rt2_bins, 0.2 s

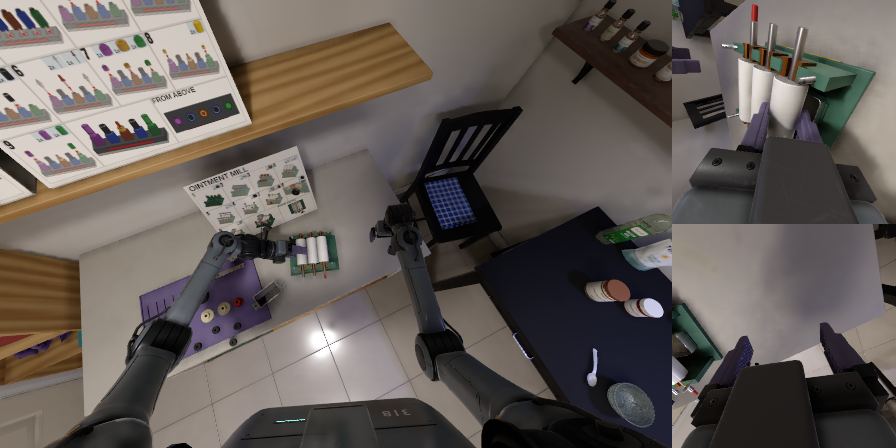R 468 -208 117, 0 0 -100, 0 -100 0, 94. L 438 123 79, 5 -72 -69, -5 69 -72, 39. Base. Camera 216 -3 939, 36 -2 -93, -6 -100 0

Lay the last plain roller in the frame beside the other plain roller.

0 128 128 128 128 128 128 0 128 128 127 128 128 128 114 128 128 128
